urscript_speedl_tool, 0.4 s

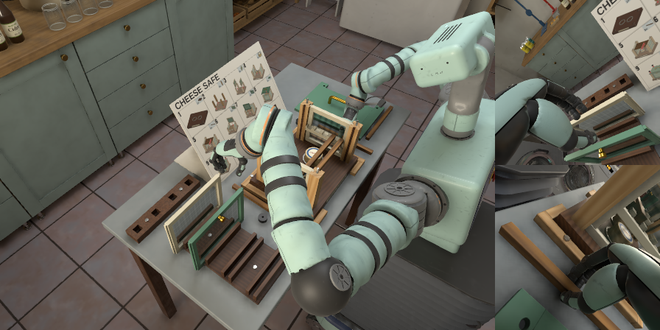R 336 900 899, 0 100 0, -59 0 -81, 10, tips 13 26 104, 20 49 105, 5 49 105. L -42 639 538, 0 100 0, 93 0 -36, 26, tips 12 -20 105, 20 -59 106, 6 -58 105. Base. Camera 917, 0 76 65, 100 0 0

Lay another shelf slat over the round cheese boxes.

speedl(in_tool([-0.059, 0.019, -0.166, -0.01, 0.01, 0.21]), a=5) # right
rq_move(255) # right
set_thumb([0.000, 0.004, -0.002]) # right
set_index([-0.001, -0.002, -0.001]) # right
set_middle([0.001, -0.003, 0.000]) # right
speedl(in_tool([0.000, 0.000, 0.000, 0.00, 0.00, 0.00]), a=5) # left
rq_move(172) # left
set_thumb([0.000, 0.000, 0.000]) # left
set_index([0.000, 0.000, 0.000]) # left
set_middle([0.000, 0.000, 0.000]) # left
set_base([0.000, 0.000, 0.000])
